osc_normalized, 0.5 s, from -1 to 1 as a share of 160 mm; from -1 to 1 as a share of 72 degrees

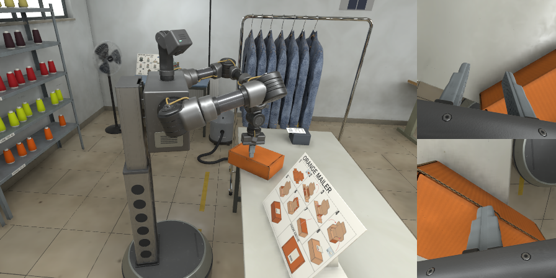R 461 -39 115, 1 2 -100, -100 3 -1, 0. L 572 195 137, 27 -3 -96, -3 -100 2, 45. Base. Camera 53 -1151 795, 14 88 -45, 99 -15 2

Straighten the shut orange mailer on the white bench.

[0.402, -0.148, 0.013, 0.074, -0.044, 0.233, 1.00, -0.368, 0.003, -0.070, -0.053, -0.035, 0.246, 0.65, 0.000, 0.000, 0.000]
